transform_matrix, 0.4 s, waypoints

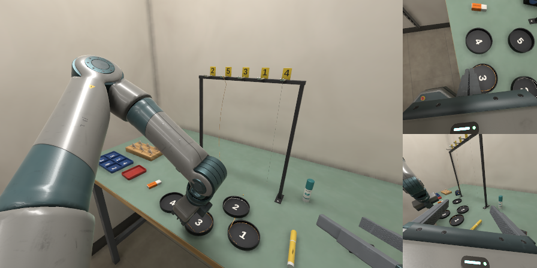R 534 -6 202, 54 83 -17, 76 -56 -32, 128. L 438 372 43, 12 42 -90, 99 -2 12, 2. Head 38 22. Camera 127 59 517, 73 58 -38, 62 -78 0
right matrix: 0.362 0.762 0.538 0.534 -0.040 -0.563 0.825 -0.006 0.931 -0.320 -0.173 0.202; gripper: 0.128
left matrix: -0.038 0.992 0.119 0.438 0.906 -0.016 0.423 0.372 0.422 0.124 -0.898 0.043; gripper: 0.002
head: 0.670 0.383

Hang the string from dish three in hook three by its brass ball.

right matrix: 0.360 0.762 0.538 0.534 -0.040 -0.563 0.825 -0.006 0.932 -0.319 -0.172 0.202
left matrix: 0.041 0.985 0.165 0.444 0.899 -0.109 0.425 0.372 0.436 0.131 -0.890 0.102; gripper: 0.000
